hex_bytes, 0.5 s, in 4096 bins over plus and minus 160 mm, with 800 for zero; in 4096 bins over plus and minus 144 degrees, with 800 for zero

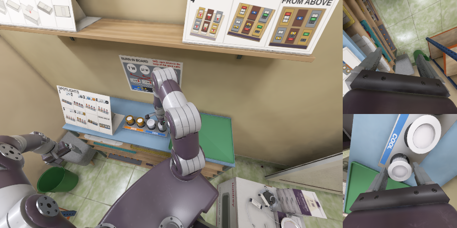R -67 746 467, 0 100 0, -47 0 88, 69. L -568 688 210, 0 100 0, -74 0 -67, 94. Base. Head -42 53. Camera 818, 0 80 60, 100 0 0

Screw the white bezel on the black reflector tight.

8008087FD80680049444D800800800800800800000800800800800800
